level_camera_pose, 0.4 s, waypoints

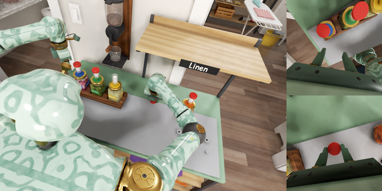R 140 716 592, 9 96 26, 95 0 -31, 41. L -332 546 632, 1 100 1, 55 0 -83, 53. Base. Camera 802, 8 75 65, 99 -11 0
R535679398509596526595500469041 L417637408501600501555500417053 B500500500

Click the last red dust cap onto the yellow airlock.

R513661392510596524594500465031 L411640383501600500578499437080
